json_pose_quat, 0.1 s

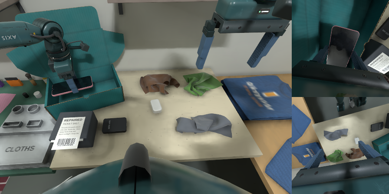R 366 -198 316, 0 0 -100, 0 100 0, 110. L 546 261 108, -1 0 -100, -95 -32 1, 72. Base. Head -3 48. Camera 108 -4 496, 67 -4 -74, -5 -100 0
{"right": {"position": [0.366, -0.198, 0.316], "rotation": [0.000, 0.000, -1.000, 0.000], "gripper": 0.110}, "left": {"position": [0.546, 0.261, 0.108], "rotation": [0.002, 0.813, -0.582, -0.004], "gripper": 0.072}, "base": [0.000, 0.000, 0.000], "head": [-0.053, 0.838]}

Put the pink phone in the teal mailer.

{"left": {"position": [0.546, 0.261, 0.088], "rotation": [0.001, 0.813, -0.582, -0.003], "gripper": 0.062}}
